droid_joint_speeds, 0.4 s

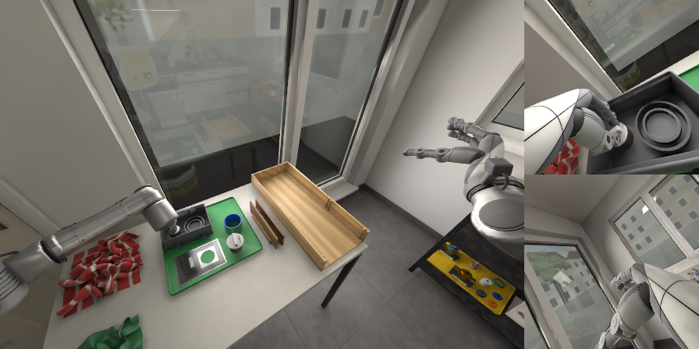R joints -15 131 -22 144 -27 -80 -145, 525 -397 512, 94 29 -17, 34 -87 37, 104, tips 9 -10 133, 25 112 135, 7 113 135, -11 113 131. L joints 31 57 -41 100 -156 82 -98, 596 368 57, 1 3 -100, -76 -64 -3, 8, tips 17 -41 133, 26 -66 135, 6 -66 135, -11 -46 60. Torso joints 790. Base. Camera 138 -2 720, 77 0 -63, 0 -100 0

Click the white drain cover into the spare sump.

[0.02, 0.00, -0.03, 0.01, -0.02, -0.01, 0.00, 0.00, 0.000, 0.000, 0.000, 0.000, 0.000, 0.000, 0.000, 0.000, 0.000, 0.000, 0.000, 0.000, 0.00, 0.01, 0.00, 0.03, 0.01, 0.02, 0.01, 0.87, -0.001, 0.010, 0.001, 0.000, -0.009, 0.000, 0.000, -0.009, 0.000, 0.000, 0.000, 0.000, 0.002, 0.000, 0.000, 0.000]
